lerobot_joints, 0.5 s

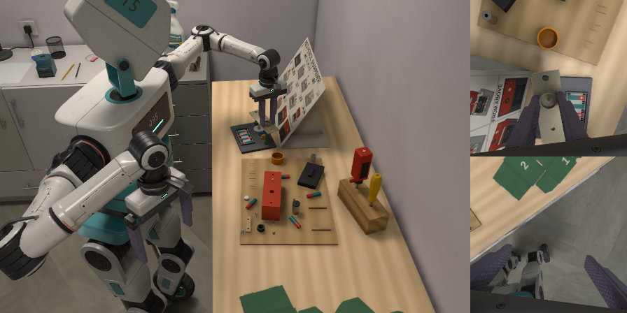R joints 125 69 -91 119 -63 111 -104, 330 -310 301, 0 0 -100, -36 -93 0, 128. L joints 106 91 -105 114 -90 91 -22, 350 452 115, 0 0 -100, -71 -71 0, 31. Torso joints 395. Base. Camera 722 -875 1094, -27 72 -64, 94 34 -3
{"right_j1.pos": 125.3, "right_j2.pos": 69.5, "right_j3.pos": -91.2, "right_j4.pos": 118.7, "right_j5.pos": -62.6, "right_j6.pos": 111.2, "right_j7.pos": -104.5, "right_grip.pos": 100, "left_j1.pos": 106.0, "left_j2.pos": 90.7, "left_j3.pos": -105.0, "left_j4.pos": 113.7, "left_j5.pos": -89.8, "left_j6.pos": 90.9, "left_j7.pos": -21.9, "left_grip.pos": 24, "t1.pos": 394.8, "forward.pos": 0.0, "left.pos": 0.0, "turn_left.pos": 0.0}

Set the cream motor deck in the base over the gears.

{"right_j1.pos": 125.3, "right_j2.pos": 69.5, "right_j3.pos": -91.2, "right_j4.pos": 118.7, "right_j5.pos": -62.6, "right_j6.pos": 111.2, "right_j7.pos": -104.4, "right_grip.pos": 100, "left_j1.pos": 104.5, "left_j2.pos": 96.1, "left_j3.pos": -105.0, "left_j4.pos": 113.8, "left_j5.pos": -91.7, "left_j6.pos": 90.5, "left_j7.pos": -36.7, "left_grip.pos": 16, "t1.pos": 394.9, "forward.pos": 0.0, "left.pos": 0.1, "turn_left.pos": 0.0}
